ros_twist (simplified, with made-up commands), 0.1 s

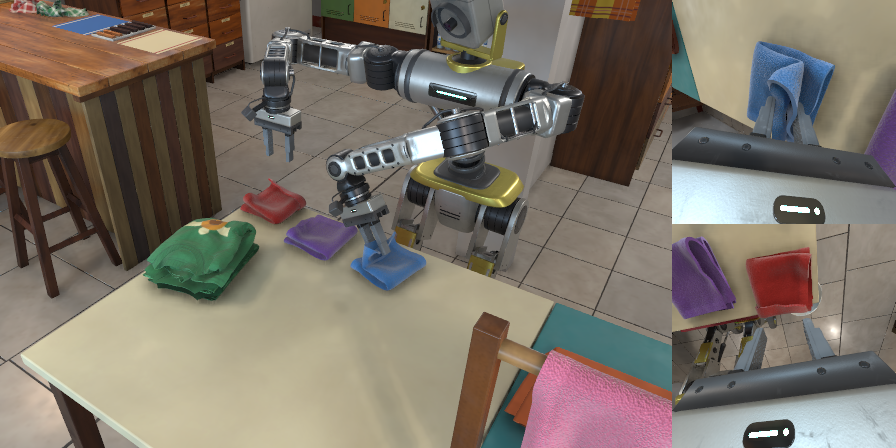R 308 -358 991, 0 0 -100, 6 -100 0, 52. L 375 -13 880, 10 56 -82, -14 -81 -57, 25. Base. Camera 1286 509 1659, -68 -48 -56, -58 81 1

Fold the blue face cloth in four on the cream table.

right_twist: {linear: {x: 0.000, y: 0.000, z: 0.000}, angular: {x: 0.00, y: 0.00, z: 0.00}}
right_gripper: {position: 0.052}
left_twist: {linear: {x: 0.003, y: 0.020, z: 0.013}, angular: {x: 0.00, y: 0.00, z: 0.00}}
left_gripper: {position: 0.042}
cmd_vel: {linear: {x: 0.000, y: 0.000}, angular: {z: 0.00}}
